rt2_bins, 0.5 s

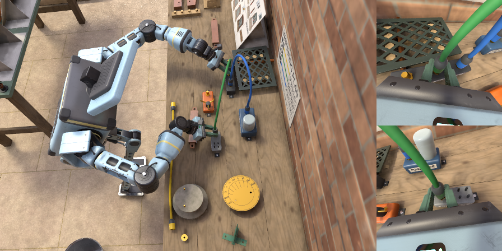R 673 -124 75, 81 6 -58, 8 -100 1, 26. L 774 257 80, 73 -34 -59, -42 -91 0, 26. Base. Camera 692 -887 1529, -9 49 -87, 99 -2 -11

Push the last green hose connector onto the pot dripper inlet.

0 128 127 125 128 128 128 254 128 127 125 127 128 128 255 128 128 128
